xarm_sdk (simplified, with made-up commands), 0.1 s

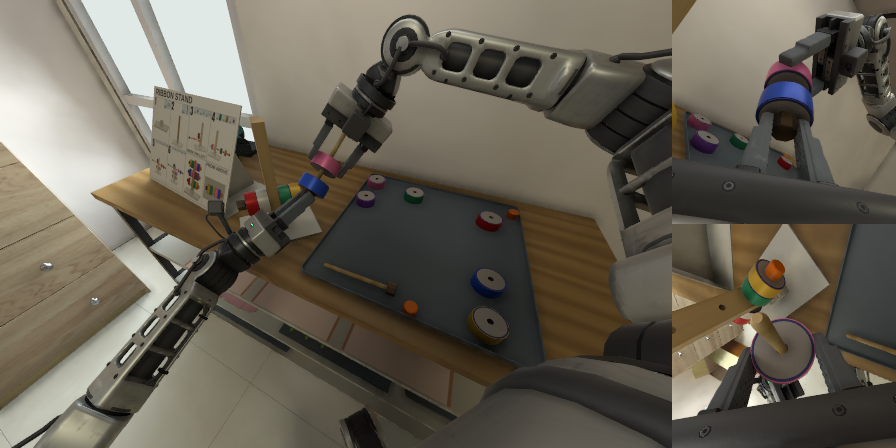R 496 -176 213, 26 48 -84, -43 -72 -54, 56. L 471 -116 160, 26 -90 35, -91 -11 39, 22. Base. Head -23 42. Camera 117 -33 414, 69 -29 -67, -39 -92 0
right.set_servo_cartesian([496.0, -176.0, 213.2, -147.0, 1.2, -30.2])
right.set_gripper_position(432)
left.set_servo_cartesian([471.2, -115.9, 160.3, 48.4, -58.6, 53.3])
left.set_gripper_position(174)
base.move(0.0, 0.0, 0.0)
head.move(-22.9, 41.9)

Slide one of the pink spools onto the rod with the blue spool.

right.set_servo_cartesian([489.9, -163.3, 202.4, -146.9, 1.3, -30.2])
right.set_gripper_position(355)
left.set_gripper_position(0)
base.move(-0.1, 0.0, 0.0)
